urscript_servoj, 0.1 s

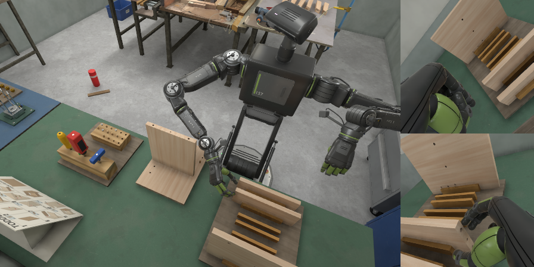R joints 70 42 -97 101 14 -14 130, 519 -4 899, -1 85 -53, 100 3 1, 41, tips 15 19 125, 24 75 125, 6 75 125, -10 40 66, -21 39 60. L joints 109 76 -85 131 79 -81 44, 405 279 1086, 2 8 -100, -98 18 -1, 0, tips 21 -44 80, 17 -48 125, 6 -43 74, -10 -40 66, -22 -39 59. Torso joints 413. Base. Camera 991 -1 1778, -60 -22 -77, -41 91 6
servoj([1.2137, 0.7373, -1.6956, 1.7615, 0.2445, -0.2506, 2.2623]) # right
rq_move(145) # right
set_thumb([0.015, 0.019, 0.125]) # right
set_index([0.024, 0.075, 0.125]) # right
set_middle([0.006, 0.075, 0.125]) # right
set_ring([-0.010, 0.040, 0.066]) # right
set_little([-0.021, 0.039, 0.060]) # right
servoj([1.9018, 1.3315, -1.4910, 2.2860, 1.3770, -1.4076, 0.7699]) # left
rq_move(255) # left
set_thumb([0.021, -0.044, 0.080]) # left
set_index([0.017, -0.048, 0.125]) # left
set_middle([0.006, -0.043, 0.074]) # left
set_ring([-0.010, -0.040, 0.066]) # left
set_little([-0.022, -0.039, 0.059]) # left
set_torso([0.413])
set_base([0.000, 0.000, 0.0000])

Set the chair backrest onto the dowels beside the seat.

servoj([1.1666, 0.7245, -1.6641, 1.7399, 0.2172, -0.2508, 2.2584]) # right
rq_move(144) # right
set_index([0.024, 0.076, 0.125]) # right
set_middle([0.006, 0.076, 0.125]) # right
set_little([-0.020, 0.039, 0.060]) # right
set_middle([0.006, -0.044, 0.074]) # left
set_ring([-0.010, -0.040, 0.067]) # left
